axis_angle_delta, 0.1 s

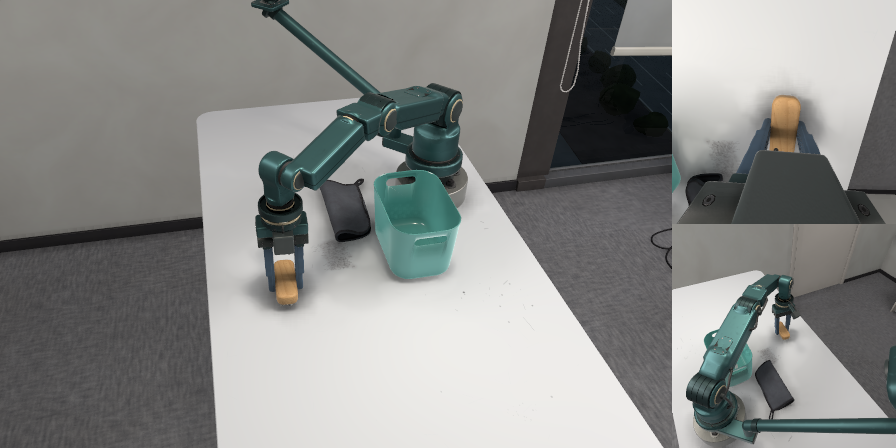R 404 -73 952, 0 0 -100, 66 -75 0, 35. Camera 1017 433 1709, -65 -43 -62, -55 83 0

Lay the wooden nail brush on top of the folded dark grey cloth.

position: -1.3 -0.2 2.6; rotation: -0.01 0.00 1.00 0.2; gripper: 2.5
